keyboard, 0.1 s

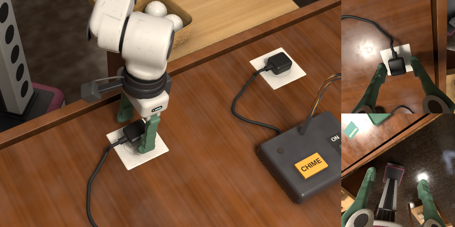R -597 486 407, 0 100 0, -97 0 24, 100. L -16 750 499, -8 100 -5, -53 0 85, 58. Camera 793, 5 81 58, 100 -6 0

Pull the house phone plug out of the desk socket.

L> f1
